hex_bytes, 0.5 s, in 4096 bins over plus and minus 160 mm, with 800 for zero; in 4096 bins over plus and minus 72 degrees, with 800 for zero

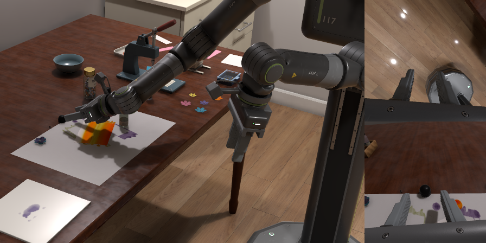R -281 874 1623, -81 45 36, 41 0 91, 50. L 150 643 1074, -16 98 9, -18 -11 98, 36. Camera 912, 3 48 88, 100 -6 0

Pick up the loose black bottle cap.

7FA7E9A1C800800800A7F800800800800800800ABC
